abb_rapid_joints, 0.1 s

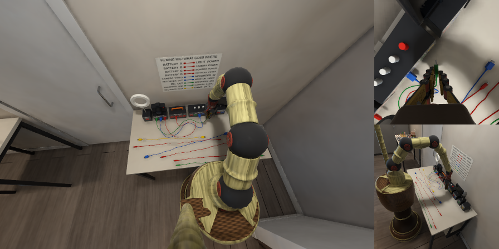R joints 7 36 38 77 -3 27 42, 629 -79 87, 2 -3 -100, -72 -69 0, 10. Torso joints 378. Base. Head -6 61. Camera 45 183 1051, 48 -5 -88, -11 -99 0
MoveAbsJ [7.0,35.9,38.1,77.5,-2.8,26.7,41.8], vmax, fine, tool0;
g_MoveTo 9.8;
Set_torso [377.9];
Set_base [0.0,0.0,0.0];
Set_head [-6.2,61.0];

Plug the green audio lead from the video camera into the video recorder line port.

MoveAbsJ [4.5,34.8,38.8,79.0,-2.4,25.5,31.5], vmax, fine, tool0;
g_MoveTo 0.0;
